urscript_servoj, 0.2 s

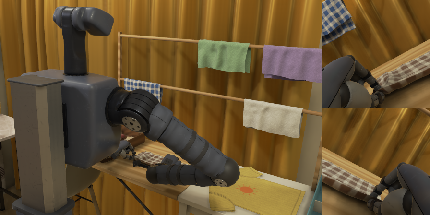R joints 32 52 -91 119 -50 -72 116, 458 -160 20, 65 14 -75, 76 -9 64, 0, tips 16 40 124, 18 55 125, 7 45 63, -10 43 56, -22 42 51. L joints 45 39 -101 113 -44 -67 114, 482 52 20, 60 -27 -75, -76 9 -64, 0, tips 15 -40 124, 16 -55 125, 7 -45 63, -10 -43 56, -22 -42 51. Torso joints 703. Base. Camera -715 -689 680, 86 43 -28, 46 -89 4
servoj([0.5562, 0.9011, -1.5912, 2.0842, -0.8693, -1.2639, 2.0243]) # right
rq_move(255) # right
set_thumb([0.016, 0.040, 0.124]) # right
set_index([0.018, 0.055, 0.125]) # right
set_middle([0.007, 0.045, 0.063]) # right
set_ring([-0.010, 0.043, 0.056]) # right
set_little([-0.022, 0.042, 0.051]) # right
servoj([0.7792, 0.6794, -1.7576, 1.9682, -0.7689, -1.1726, 1.9883]) # left
rq_move(255) # left
set_thumb([0.015, -0.040, 0.124]) # left
set_index([0.016, -0.055, 0.125]) # left
set_middle([0.007, -0.045, 0.063]) # left
set_ring([-0.010, -0.043, 0.056]) # left
set_little([-0.022, -0.042, 0.051]) # left
set_torso([0.703])
set_base([0.000, 0.000, 0.0000])

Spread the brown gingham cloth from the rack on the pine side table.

servoj([0.5599, 0.9021, -1.5883, 2.0852, -0.8635, -1.2610, 2.0214]) # right
set_thumb([0.016, 0.046, 0.121]) # right
set_index([0.017, 0.049, 0.122]) # right
set_middle([0.007, 0.044, 0.066]) # right
set_ring([-0.010, 0.042, 0.058]) # right
set_little([-0.022, 0.041, 0.053]) # right
servoj([0.7828, 0.6806, -1.7551, 1.9688, -0.7641, -1.1694, 1.9866]) # left
set_thumb([0.016, -0.045, 0.121]) # left
set_index([0.017, -0.049, 0.122]) # left
set_middle([0.007, -0.044, 0.066]) # left
set_ring([-0.010, -0.042, 0.059]) # left
set_little([-0.021, -0.041, 0.053]) # left
set_base([0.000, 0.000, 0.0003])
